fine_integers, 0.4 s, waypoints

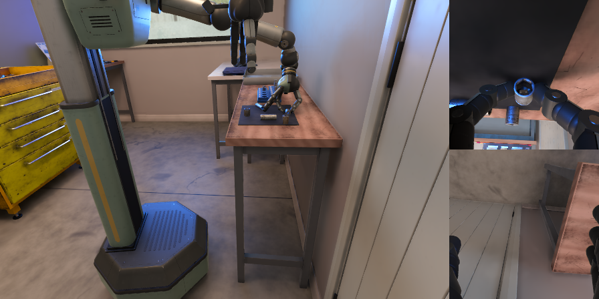R 435 -314 1063, 0 0 -100, 0 100 0, 126, tips 0 -75 145, 23 74 147, 0 74 147, -23 74 147. L 660 50 820, -14 -55 -82, 97 -24 0, 14, tips 0 17 144, 23 -96 135, 0 -15 146, -23 -93 137. Base. Camera 354 -914 1128, 3 90 -44, 100 -5 -5
43546,-31395,106251,-7,-31393,-17,12610,0,-7530,14509,2303,7363,14674,0,7363,14674,-2303,7363,14674,65963,5022,82048,21208,16573,-6657,1402,0,1674,14415,2303,-9603,13463,0,-1497,14565,-2303,-9260,13721,0,0,0

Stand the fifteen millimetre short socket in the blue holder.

43501,-31317,106280,-12,-31398,2,12610,0,-7528,14510,2303,7360,14675,0,7360,14675,-2303,7360,14675,66016,6020,84048,21114,16702,-6729,26,0,-609,13332,2303,-8607,14145,0,1831,12784,-2303,-8198,14335,25,-7,-1
